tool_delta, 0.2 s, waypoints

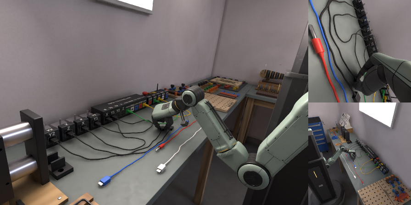R 79 406 817, 14 86 48, -96 0 28, 3, tips 19 40 148, 21 72 151, 8 53 80, -13 49 72. Base. Camera 425, 3 33 94, 100 -9 0

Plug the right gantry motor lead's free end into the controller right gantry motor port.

R500499500501500500497t503521493i504477492m500500497r500501498 B500500500
